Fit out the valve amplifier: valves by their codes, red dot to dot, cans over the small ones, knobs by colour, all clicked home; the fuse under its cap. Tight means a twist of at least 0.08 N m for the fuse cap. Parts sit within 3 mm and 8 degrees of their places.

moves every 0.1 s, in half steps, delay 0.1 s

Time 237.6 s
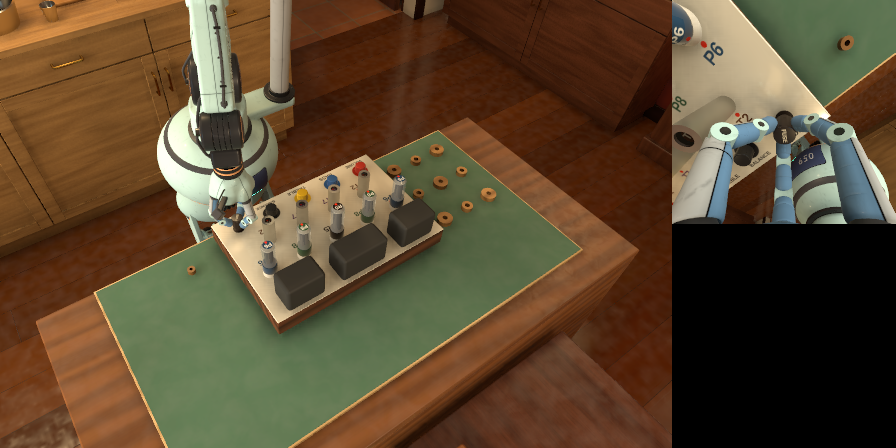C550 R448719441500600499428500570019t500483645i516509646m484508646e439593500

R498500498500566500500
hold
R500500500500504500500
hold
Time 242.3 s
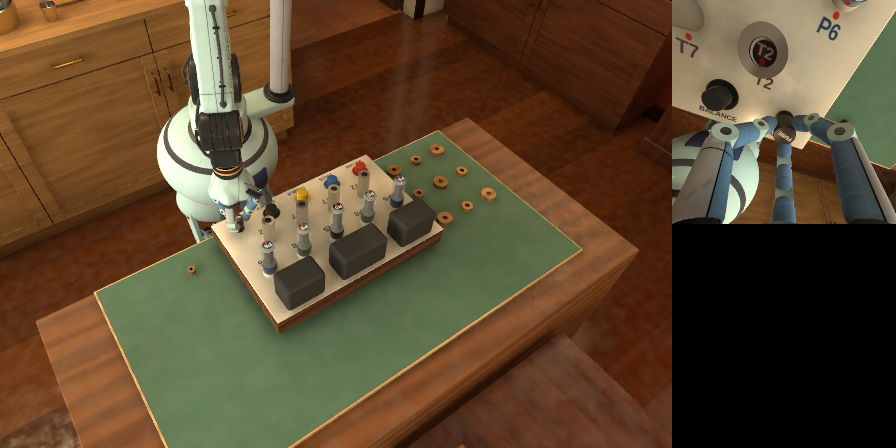C550 R448719441500600499408500461020t500482646i516508646m484509646e439593500

R500500498500612500500
R500500498500614500500i485492492
R500498498500614500500t500511495
R500500498498612500500
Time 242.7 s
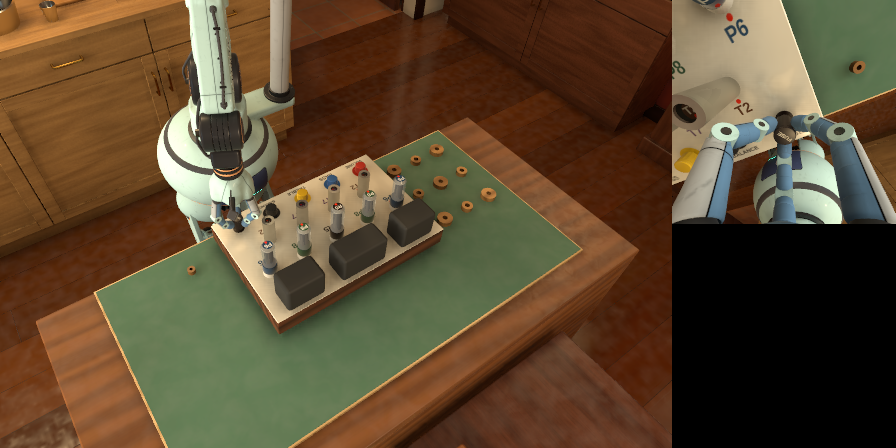C550 R449719441500600500410500544019t500483646i516508646m485510646e439593500

R498500500498606500500i483496492m512487492
R500498500500566500500t500506497i487503496m506486495
Rt500508496i485504495m506484494
R500498500500506500500t500509496i482505494m507481493
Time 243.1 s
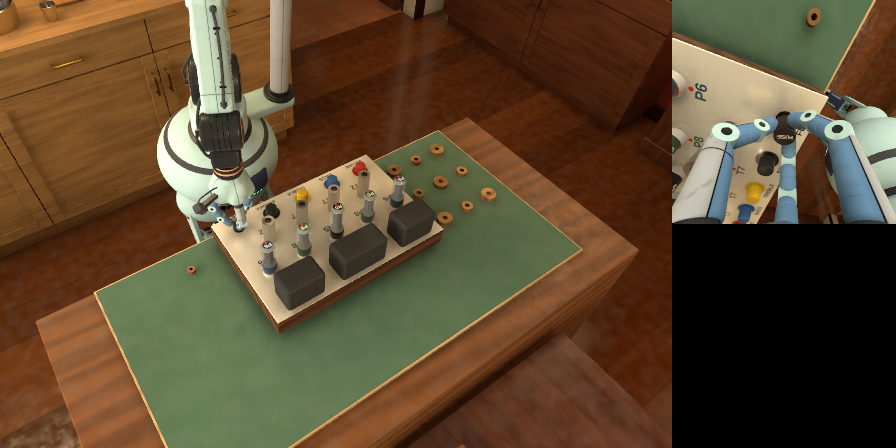C550 R448719441500600499459501591019t500484645i517503645m489514646e439593500

R500500500500502500500t500511495i480504492m508479491
Rt500508497i486500495m509487494
Rt500503499i495501499m502495499
R500502502t500499500i501501500m499500500
Rt500497500i503502500m497501500
Rt500495500i504504500m495502500
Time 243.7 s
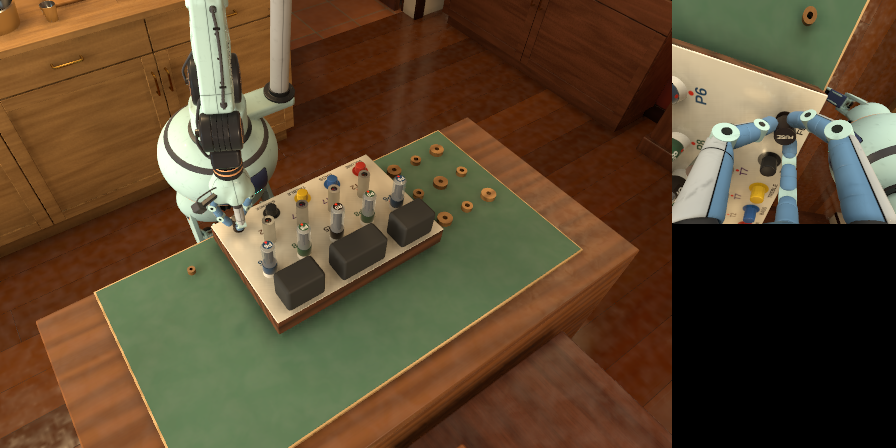C550 R448719441500600499461500592021t500483646i518502646m488515646e439593500

Rt500482500i514513500m482506500
R500496500t500476501i519517501m477507501
R500480500500492500500t500481501i515514501
R500460500500484500500t500491500m489502500
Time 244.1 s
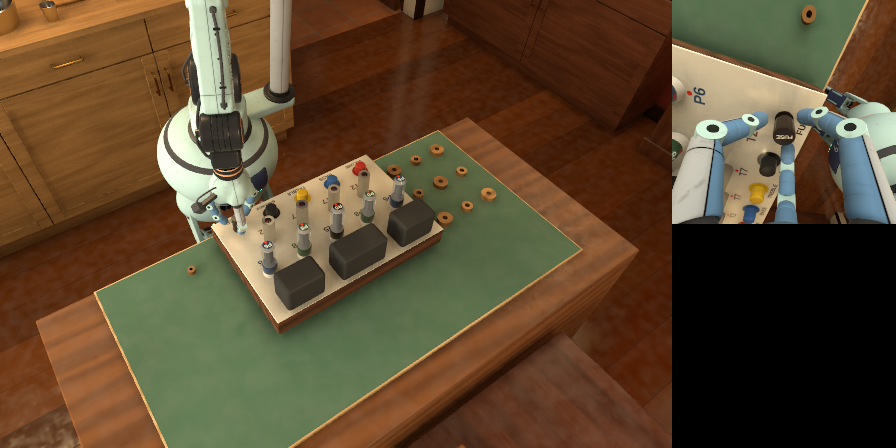C550 R448719441500600500461500592050t500466646i530513646m474520646e439593500

R500432500500488500500i502503500
R498412498
R491404493500502500500i500501500
R483406487500508500500
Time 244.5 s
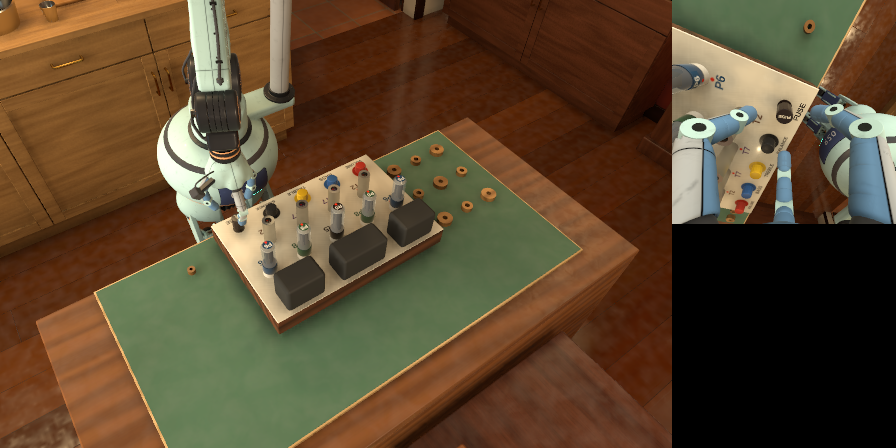C550 R448705441500600499454501589070t500457646i537521646m463522646e436591510

R479412484502510500500
R477430484502510500500
R481458486
R489486491
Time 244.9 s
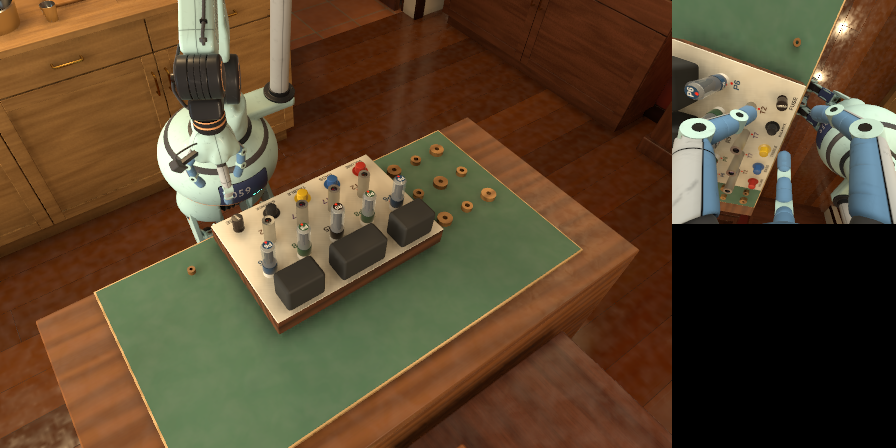C550 R444686438500600499460501592070t500457646i537521646m463522646e435591518

R496500494500502502500
R498502498
hold
hold
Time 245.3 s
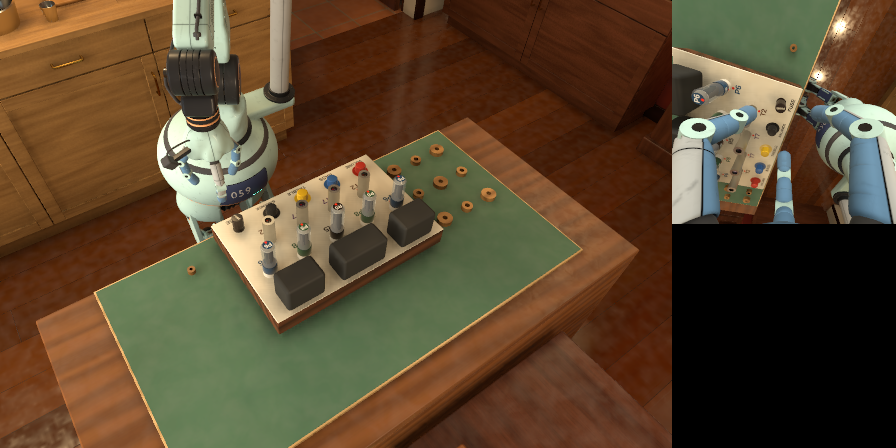C550 R442685437500600499461500592070t500457646i537521646m463522646e436591518

hold
hold
hold
hold
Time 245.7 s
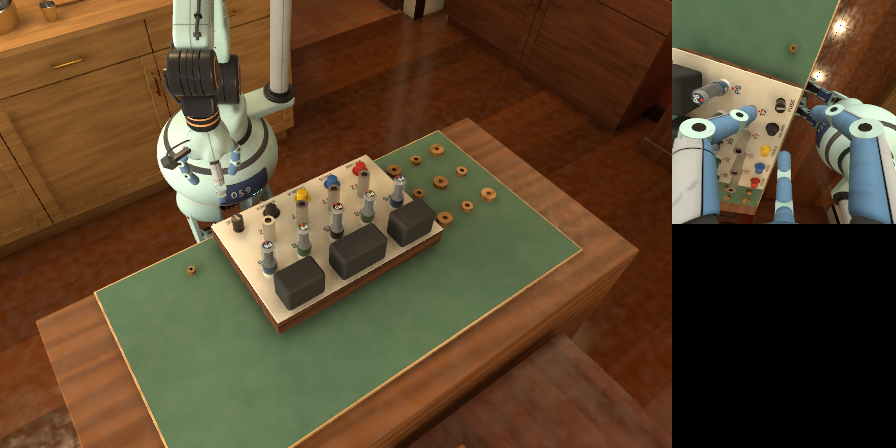C550 R442685437499600499461500592070t500457646i537521646m463522646e436591518

hold
hold
hold
hold
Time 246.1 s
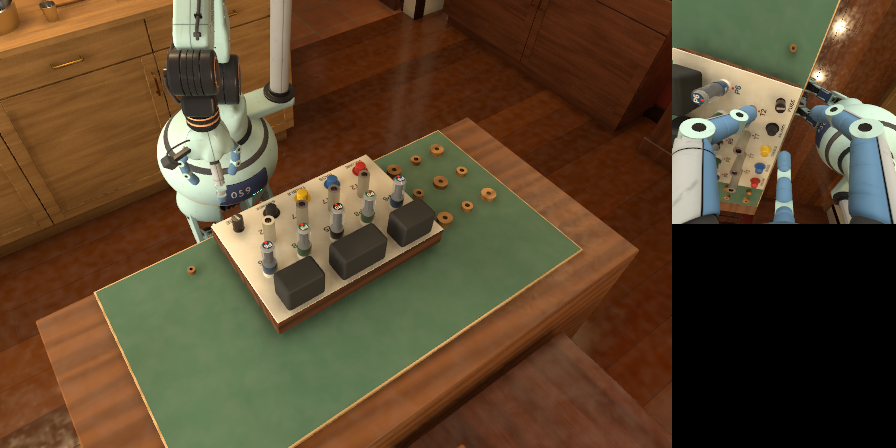C550 R442685437499600499461500592070t500457646i537521646m463522646e436591518

done
